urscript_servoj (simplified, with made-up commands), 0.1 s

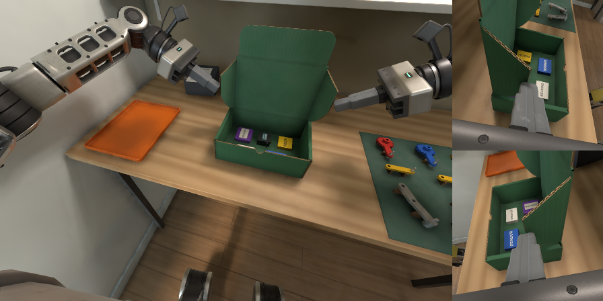R joints 89 63 -88 92 -39 60 -68, 485 -182 164, 10 84 -53, 99 -12 0, 0. L joints 75 41 -65 73 128 -78 112, 520 108 165, -10 -84 -53, -99 12 0, 0. Torso joints 320. Base. Head 9 49. Camera 117 13 391, 65 11 -75, 16 -99 0
right: servoj([1.5513, 1.1023, -1.5421, 1.6088, -0.6728, 1.0551, -1.1949])
right: rq_move(255)
left: servoj([1.3175, 0.7069, -1.1306, 1.2747, 2.2394, -1.3616, 1.9462])
left: rq_move(255)
set_torso([0.320])
set_base([0.000, 0.000, 0.0000])
set_head([0.1598, 0.8483])

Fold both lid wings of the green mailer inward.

right: servoj([1.5509, 1.0810, -1.5441, 1.6400, -0.6911, 1.0151, -1.1585])
left: servoj([1.3104, 0.6949, -1.1351, 1.3164, 2.2252, -1.3249, 1.9815])
set_base([0.000, 0.000, 0.0003])
set_head([0.1570, 0.8465])
